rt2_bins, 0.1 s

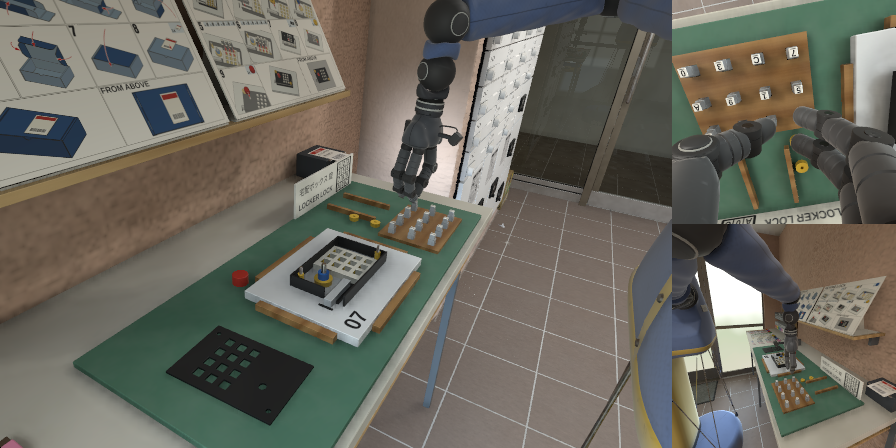R 578 -431 128, 4 3 -100, 23 97 4, 16, tips 0 -20 177, 15 18 178, -15 18 178. Base. Camera 289 493 522, 41 -79 -46, -87 -49 6

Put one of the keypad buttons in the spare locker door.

0 125 122 119 131 125 110 228 128 128 128 128 128 128 128 128 128 128 128 128
